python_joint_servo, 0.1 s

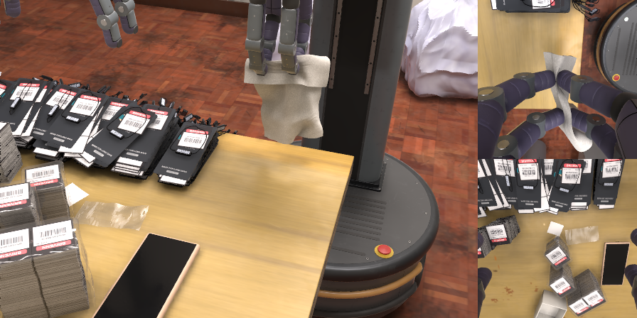R joints 109 51 -97 89 102 -98 -51, 694 -300 260, 0 0 -100, 0 100 0, 151, tips 22 -87 176, 22 87 176, -22 87 176, -22 -87 176. L joints 97 25 -92 89 -83 92 -117, 554 -43 174, 0 0 -100, -100 1 0, 0, tips 23 7 176, 22 -11 176, -22 1 173, -22 18 173. Torso joints 521. Camera 1292 136 547, -77 -25 -58, -31 95 0
right.servo_j([1.904, 0.883, -1.689, 1.559, 1.781, -1.714, -0.892])
right.gripper.move(0.151)
right.move_thumb(0.022, -0.087, 0.176)
right.move_index(0.022, 0.087, 0.176)
right.move_middle(-0.022, 0.087, 0.176)
right.move_ring(-0.022, -0.087, 0.176)
left.servo_j([1.700, 0.434, -1.600, 1.547, -1.452, 1.600, -2.040])
left.gripper.move(0.000)
left.move_thumb(0.023, 0.007, 0.176)
left.move_index(0.022, -0.011, 0.176)
left.move_middle(-0.022, 0.001, 0.173)
left.move_ring(-0.022, 0.018, 0.173)
torso.move(0.521)

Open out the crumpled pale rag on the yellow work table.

left.move_thumb(0.022, -0.027, 0.155)
left.move_index(0.022, 0.037, 0.144)
left.move_middle(-0.022, 0.037, 0.146)
left.move_ring(-0.022, -0.020, 0.152)
